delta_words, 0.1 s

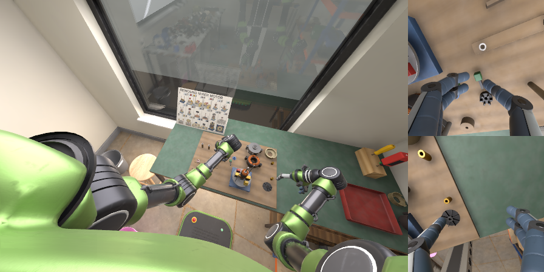R 491 802 217, 3 100 -1, 84 -3 -53, 108, tips 0 -63 145, 12 62 146, -12 62 146. L 119 843 411, 10 99 -7, -73 12 68, 24, tips 0 21 145, 12 -20 146, -12 -20 146. Base. Camera 912, 0 82 57, 100 0 0

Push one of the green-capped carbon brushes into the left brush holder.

R right 0 open 1t500500500i500500500m500500500 L down 3 tipaway 0 open 1t500500500i500500500m500500500 B500500500
